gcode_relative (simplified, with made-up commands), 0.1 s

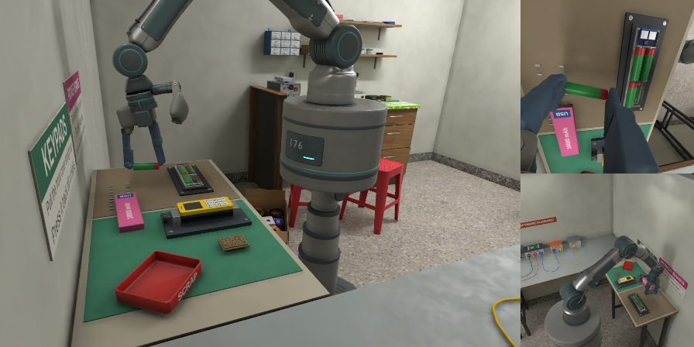R 581 -151 73, -15 12 -98, -79 58 20, 63. Base. Camera 1015 619 351, -69 -64 -34, -69 72 3

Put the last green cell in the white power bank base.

G91 G1 X-8.0 Y2.4 Z0.4 A0.2 B0.1 C9.1 S56.9
